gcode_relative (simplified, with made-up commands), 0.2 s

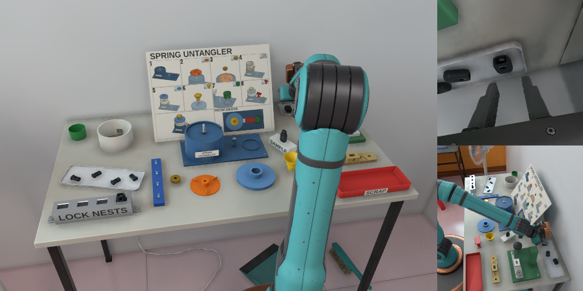R 707 -345 49, 68 -20 -71, 28 96 0, 33. Base. Camera -351 371 771, 74 -30 -60, -38 -93 0

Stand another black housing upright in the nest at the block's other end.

G91 G1 X-3.1 Y-0.6 Z-2.6 A0.0 B0.0 C-0.3 S32.7
